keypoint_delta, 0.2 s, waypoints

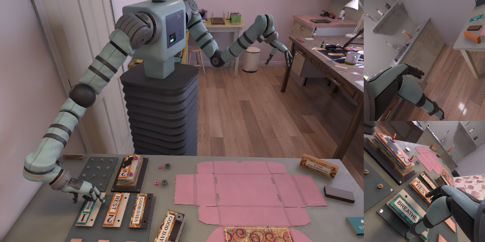R -330 646 474, 1 100 -1, 100 -1 -6, 61, tips 13 -10 103, 13 89 104, 5 37 66. L 457 403 1065, 0 100 0, -92 0 40, 81, tips 13 10 103, 18 -89 104, 3 -90 105. Base. Camera 1519, -1 57 82, 100 3 0

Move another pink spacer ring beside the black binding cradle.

R500499500504500499495500501t500502501i499493502m501500497 L500500500500500500500500500
